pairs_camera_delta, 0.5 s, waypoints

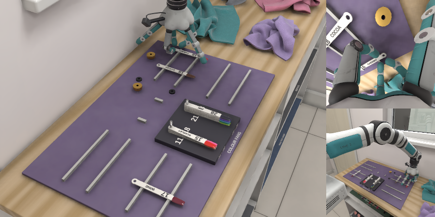R 39 -189 1246, 0 75 67, 48 -58 66, 23, tips 0 -19 132, 113 -37 129, 12 16 133, -11 16 132, -113 -36 129. Base. Camera 713, 1 -74 -67

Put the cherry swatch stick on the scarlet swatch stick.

position x=+0 y=+7 z=+6 rotation rx=+0.1 ry=+0.0 rz=+0.0 grip=-3 thumb thumb_x=+0 thumb_y=+3 thumb_z=+0 index index_x=+0 index_y=+0 index_z=+0 middle middle_x=-2 middle_y=-3 middle_z=+0 ring ring_x=+1 ring_y=-1 ring_z=+1 little little_x=+0 little_y=+0 little_z=+0 | base forward=+0 left=+0 turn_left=+0.0
